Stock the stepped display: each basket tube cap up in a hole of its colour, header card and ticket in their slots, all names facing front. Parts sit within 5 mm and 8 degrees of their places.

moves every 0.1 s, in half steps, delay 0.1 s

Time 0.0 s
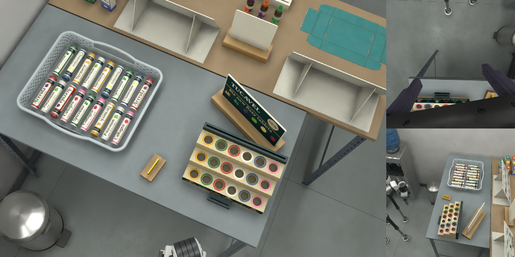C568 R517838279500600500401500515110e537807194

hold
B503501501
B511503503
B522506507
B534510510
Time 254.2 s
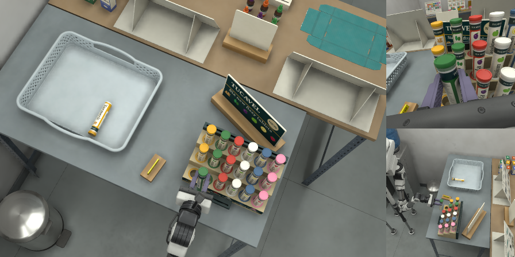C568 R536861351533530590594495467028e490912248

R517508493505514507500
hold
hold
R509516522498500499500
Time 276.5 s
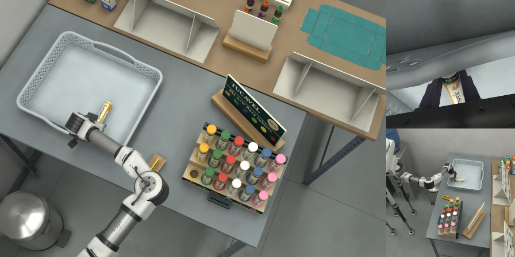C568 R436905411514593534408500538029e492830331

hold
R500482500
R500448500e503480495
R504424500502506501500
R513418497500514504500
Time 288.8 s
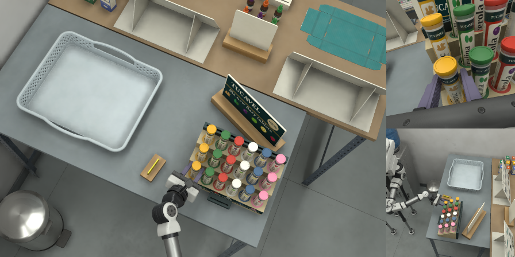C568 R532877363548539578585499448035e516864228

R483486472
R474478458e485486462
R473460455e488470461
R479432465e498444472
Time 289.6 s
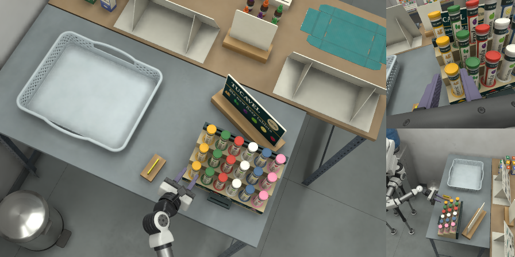C568 R525860352548539578585499448035e514851219

hold
hold
hold
hold
B500497500
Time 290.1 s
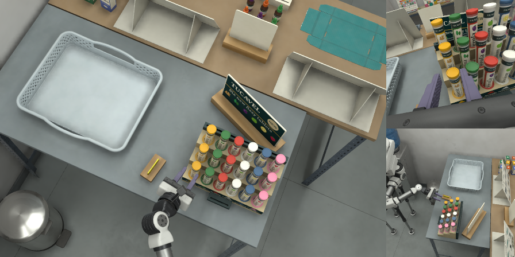C568 R525856352548539578585499448035e514848218

B500494500
B500490500
B499487500
B499483500
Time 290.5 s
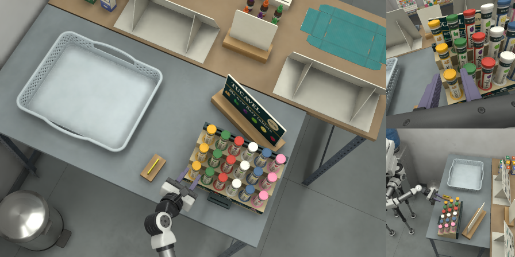C568 R527856351548539578585499448035e516848218

B499480500
B499477500
B499474500
B499471500
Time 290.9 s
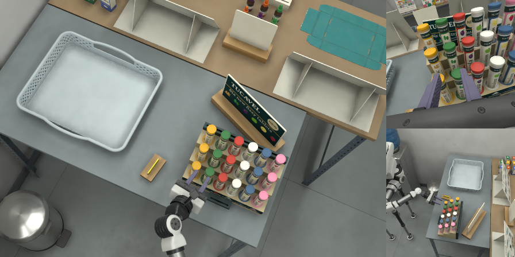C568 R536857349548539578585499448035e524849216

B498469500
B498466499
R500500500 B498464499
B499461500
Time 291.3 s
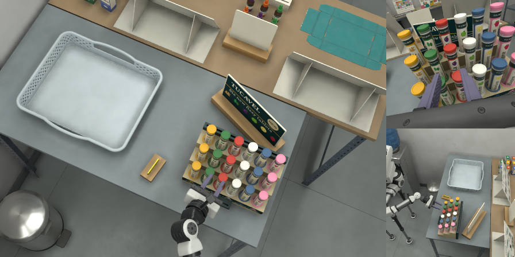C568 R548856346548539578585499448035e536849213

B498460500
B498458500
B498456499
B498454500
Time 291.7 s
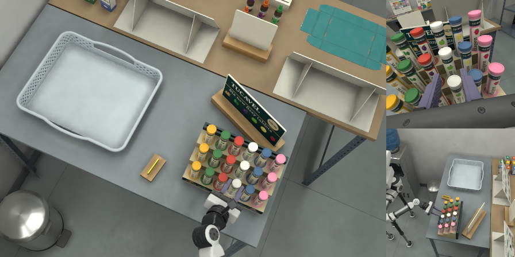C568 R565856342548539578585499448035e552849209

B498453500
B498453500
B498453499
B498452499
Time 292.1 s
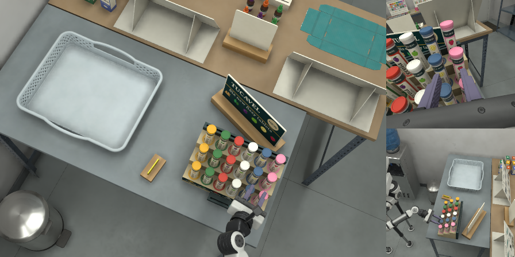C568 R583856337548539578585499448035e570849204

B498451500
B498451500
B498452500
B497453499
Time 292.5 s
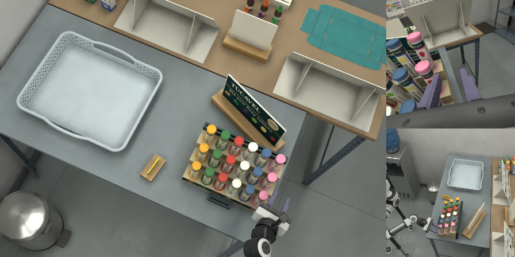C568 R603857332549539578585499447035e590849199

B497454500
R500500500 B498455500
B499456500
B498458499
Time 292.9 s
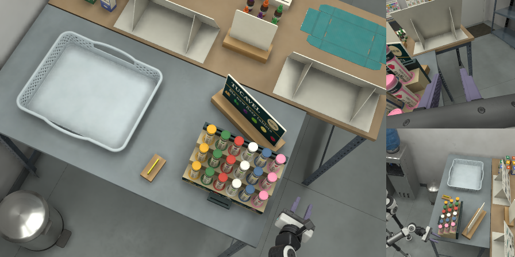C568 R621856327549539578585499447035e608849194

B498459499
B498461500
B498463500
B498466500
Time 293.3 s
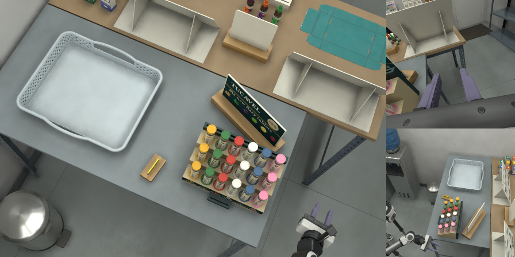C568 R637857323549539578585499447035e624849190

B499469500
B499472500
B499474500
B499477500
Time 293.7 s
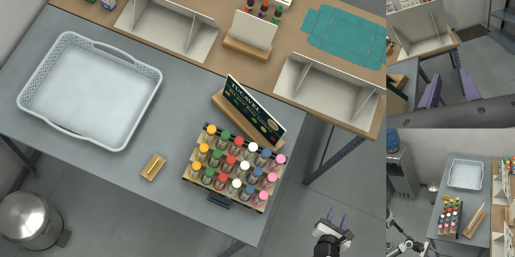C568 R649857320549539578585499447035e637849187

B499480500
B499483499
B499487499
B500490500
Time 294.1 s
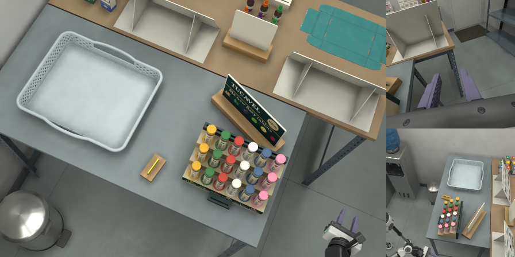C568 R657857318549539578585499447035e645849185

B500494500
B500497500
hold
hold
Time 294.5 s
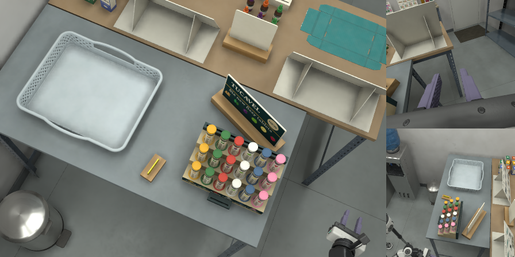C568 R659857317549539578585499447035e648849184

R488496534494490499500
R475492568487478498500
R463488593481470497500
R458486600480466499500e532420594
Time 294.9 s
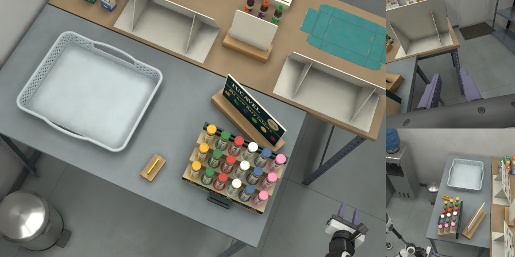C568 R656856326542544580590496456035e651845190

R454484602480464499500e524416601
R454484602480464499500
R451486601479464497500
R449488600479464497500
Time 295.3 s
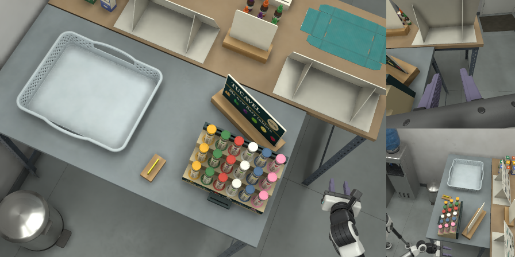C568 R647852347522555581598491480035e657829210

R447488599479464498500
R445488598480466499500
R442488596481466497500
R438490594481464497500
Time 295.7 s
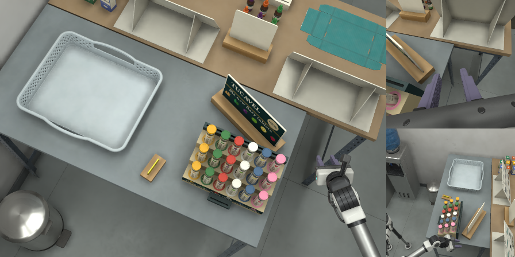C568 R636850368503566575599489506035e657820234

R434490593479464497500
R430490593479466497500
R426492591481468497500
R424494587483468498500
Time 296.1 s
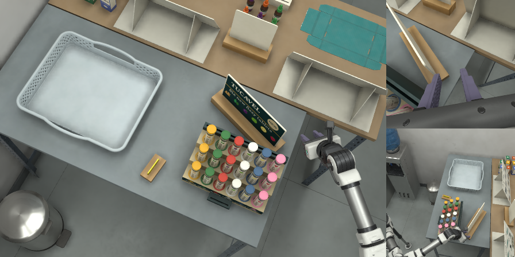C568 R623848387487577563594490532035e651819260

R421494584483470498500
R416494579483470498500
R412496575484474497500
R409500571486476497500
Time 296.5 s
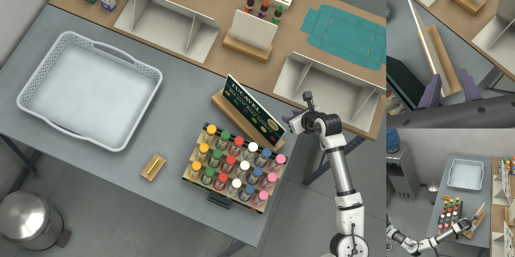C568 R606847404474584548584495554035e635820286

R406500565490480497500
R404502560492482498500
R414502547494488499500
R431502535496494498500
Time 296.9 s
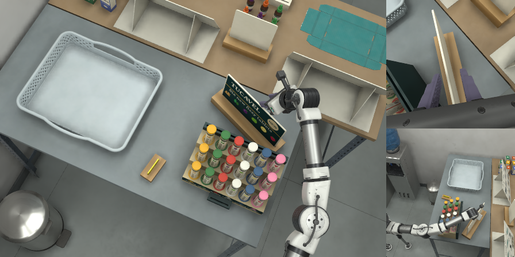C568 R587848417469588537575500566035e609819306

R463500520499498497500
hold
hold
hold
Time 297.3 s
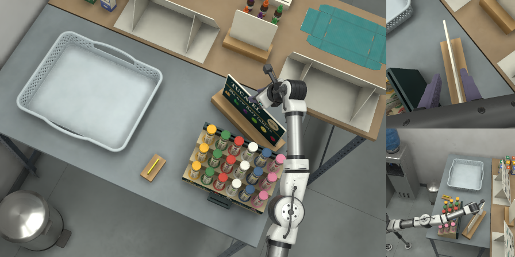C568 R580848420469588535574500567035e591819313

hold
hold
R504522500
R507544499
R509556500499500502500
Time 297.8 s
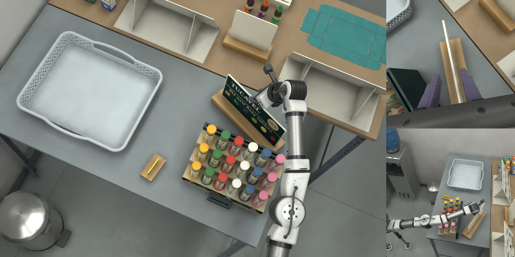C568 R580849420469588535574499567035e593820312

R504552500
R503548499
R501546498
R502542501
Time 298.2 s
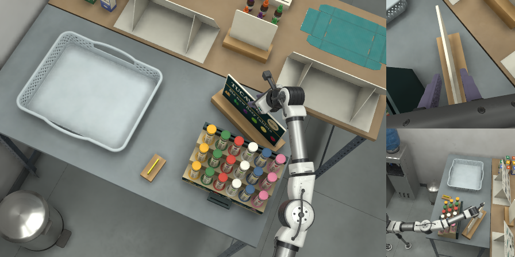C568 R581860420468588535574500567035e601825311

R500536500
R500522500
hold
hold
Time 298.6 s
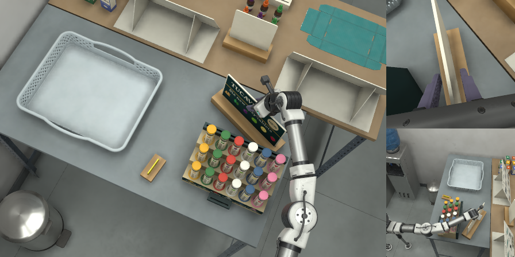C568 R581867420468588535574500567035e604829310

hold
R498500499500500500465
hold
R500500500
hold
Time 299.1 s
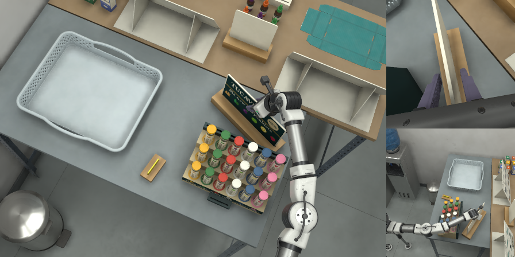C568 R581867420468588535574500567035e604829310

hold
hold
hold
hold
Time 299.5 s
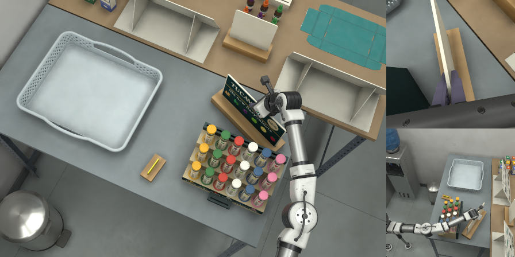C568 R581867420468588535574500567004e604829310

R500494500
R500482500
R500466500
R500452500
R498440495500498500500
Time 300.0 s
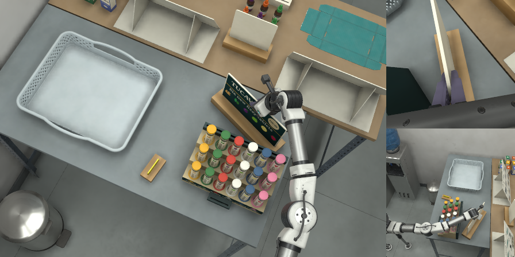C568 R581864420468588535574500567004e603827311

R495430487498494499500
R491420473496486498500
R488412461496480500500
R485410448496476500500
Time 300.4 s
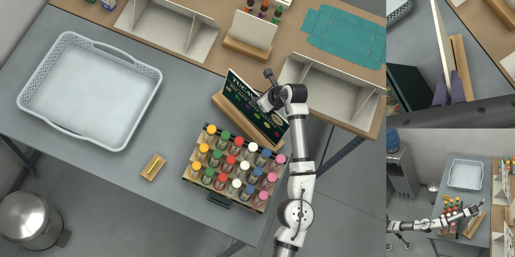C568 R580850418467589532571500570004e598820311

R483410443494474499500
R480414437493474501500
R478418431493474501500
R478428422494474499500
